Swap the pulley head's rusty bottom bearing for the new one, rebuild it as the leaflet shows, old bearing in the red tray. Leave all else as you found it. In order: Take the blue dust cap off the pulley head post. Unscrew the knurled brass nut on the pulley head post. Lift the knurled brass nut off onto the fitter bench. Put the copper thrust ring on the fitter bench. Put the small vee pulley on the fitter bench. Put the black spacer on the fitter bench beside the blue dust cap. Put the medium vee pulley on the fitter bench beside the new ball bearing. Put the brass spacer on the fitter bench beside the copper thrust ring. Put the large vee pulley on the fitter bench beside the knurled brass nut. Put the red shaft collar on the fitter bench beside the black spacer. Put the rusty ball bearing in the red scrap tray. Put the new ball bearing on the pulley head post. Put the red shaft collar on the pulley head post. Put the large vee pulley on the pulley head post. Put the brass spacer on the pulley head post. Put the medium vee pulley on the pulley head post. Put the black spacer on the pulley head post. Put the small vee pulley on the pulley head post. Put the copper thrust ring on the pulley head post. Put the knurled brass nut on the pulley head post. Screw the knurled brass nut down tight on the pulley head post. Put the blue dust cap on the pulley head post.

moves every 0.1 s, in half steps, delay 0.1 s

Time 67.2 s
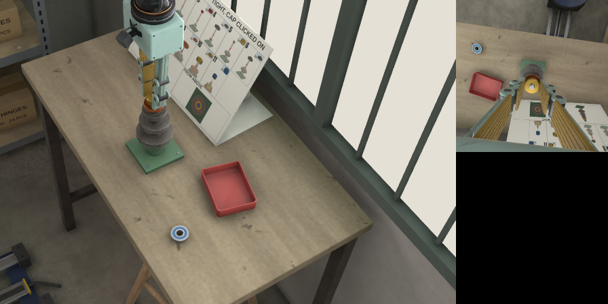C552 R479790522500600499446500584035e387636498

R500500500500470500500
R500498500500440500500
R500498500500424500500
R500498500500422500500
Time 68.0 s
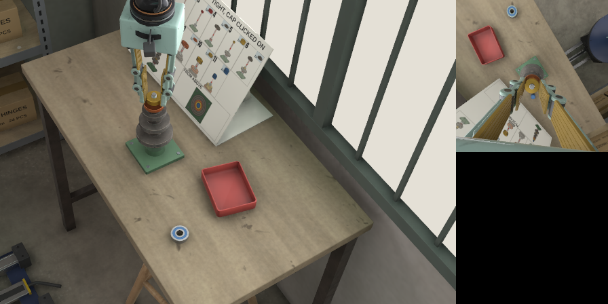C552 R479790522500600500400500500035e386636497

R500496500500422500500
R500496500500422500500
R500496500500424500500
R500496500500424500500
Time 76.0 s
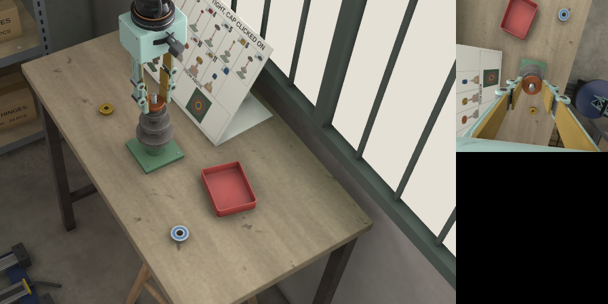C552 R479792522500600500420500440047e387637498

R502424490
R509448478
R516490465
R520534451
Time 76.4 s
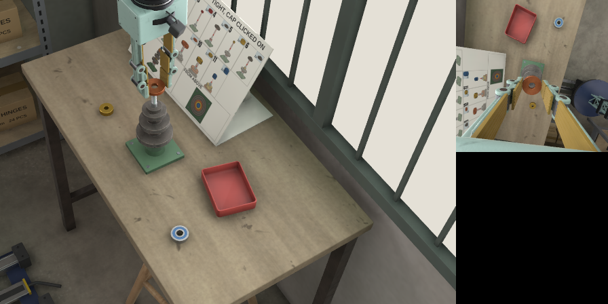C552 R480777519500600500420500440047e383632494

R522568445
R522584449
R518590455
R516594461
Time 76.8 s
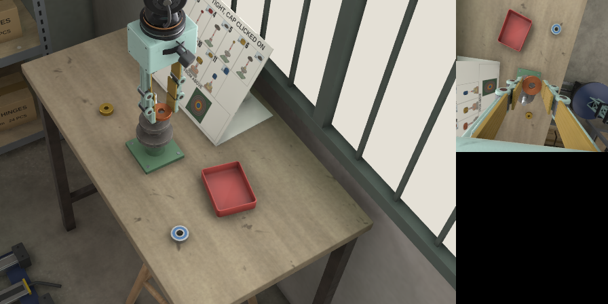C552 R485792508499600501420499440047e393641489

R511598466
R509598472
R507600478
R507602482
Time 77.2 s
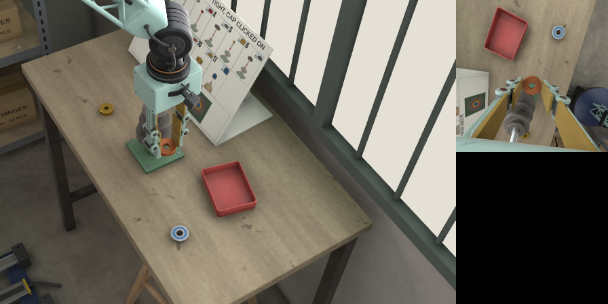C552 R488814501499600500420499440047e403653487

R505596488
R502582494
R500560498
R500534500
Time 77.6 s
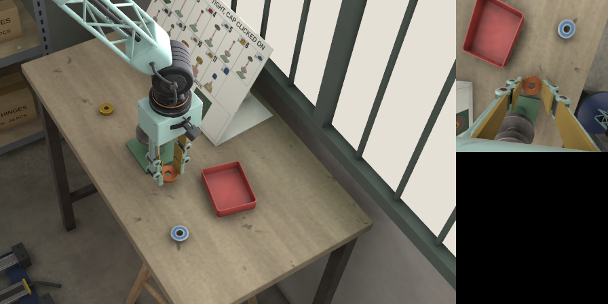C552 R489834499499600500420499440047e411663487

R498514500
hold
hold
hold
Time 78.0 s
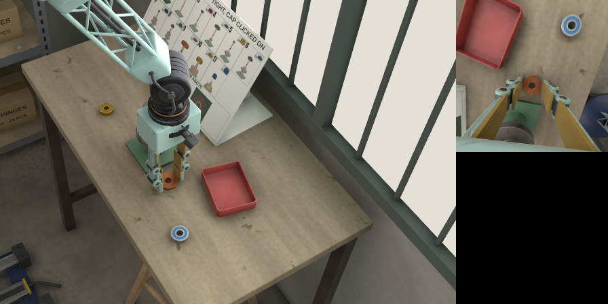C552 R489837498500600500420500440047e411664487

hold
hold
R500498500
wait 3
R500500500500500500516
hold
hold
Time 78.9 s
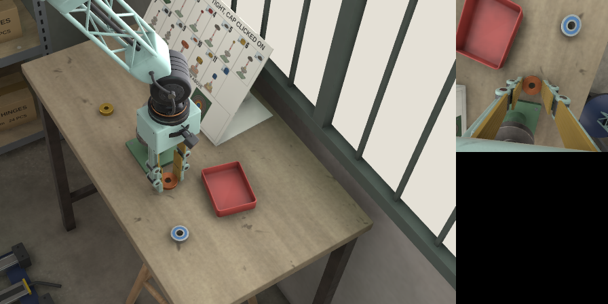C552 R489837498500600500420500440052e411664487

hold
R500494500
R500480500
R498458504
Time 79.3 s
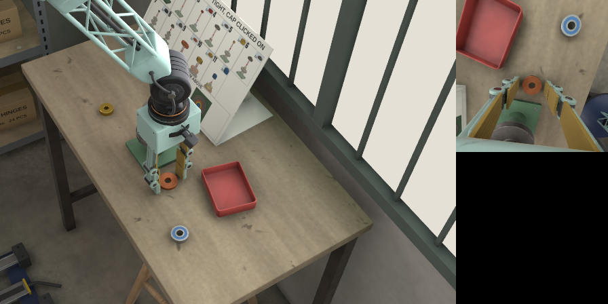C552 R489836498500600500420500440063e410663487

R498434508
R499418514
R499410520
R497410528
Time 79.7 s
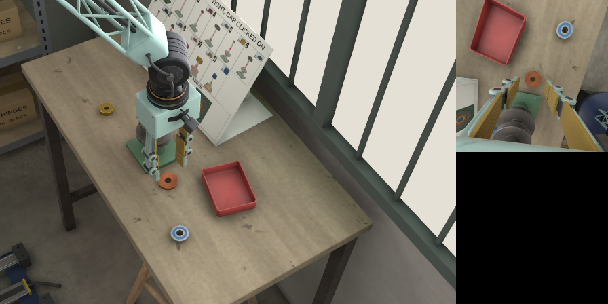C552 R488821501501600500420501440063e403653488

R493410532
R490412538500500502488
R488416542
R482426549
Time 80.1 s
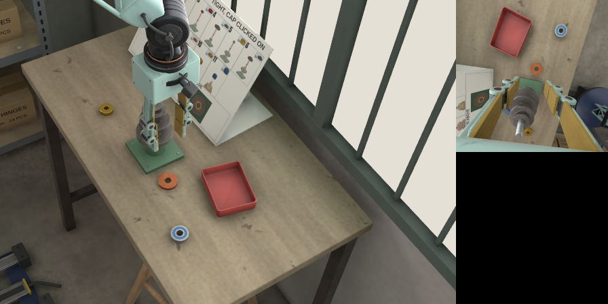C552 R486801508501600500420501440061e394642491

R474440557
R472466557
R474502545
R483528527
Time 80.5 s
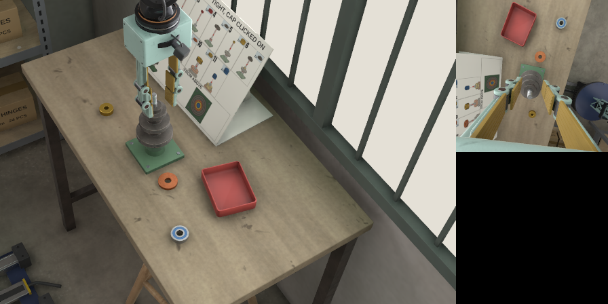C552 R481790520501600500420500440051e387637497

R491536512
R498526502
R500514500
hold
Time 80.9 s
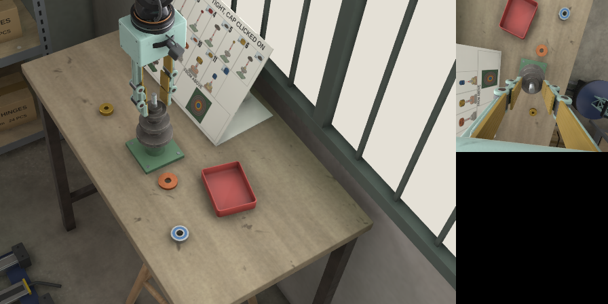C552 R479797522500600500420500440051e389639498

hold
hold
R500500500500500500460
R500500500500500500460
R500500500500500500460
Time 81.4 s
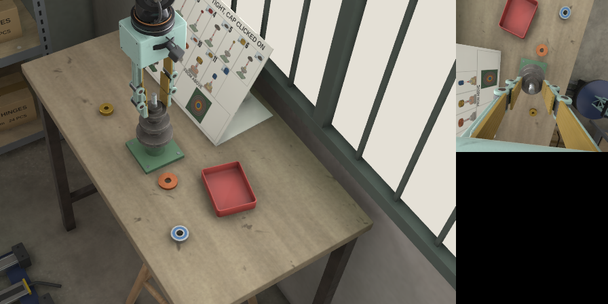C552 R479797522500600500420500440042e389639498

R500500500500500500460
R500500500500500500490
R500500500500500500490
R500492500500500500490
R500476500
